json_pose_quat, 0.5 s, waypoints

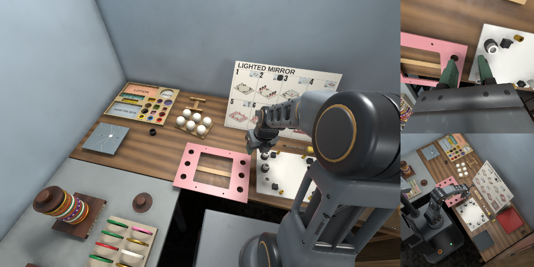R 424 45 878, 7 3 -100, 34 -94 0, 42. Base. Head 11 52. Camera 13 181 1463, 60 12 -79, 19 -98 0
{"arm": {"position": [0.424, 0.045, 0.878], "rotation": [0.006, -0.984, -0.174, -0.037], "gripper": 0.042}, "base": [0.000, 0.000, 0.000], "head": [0.196, 0.915]}

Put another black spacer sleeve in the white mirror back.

{"arm": {"position": [0.451, 0.242, 0.878], "rotation": [0.006, -0.995, -0.081, -0.066]}}
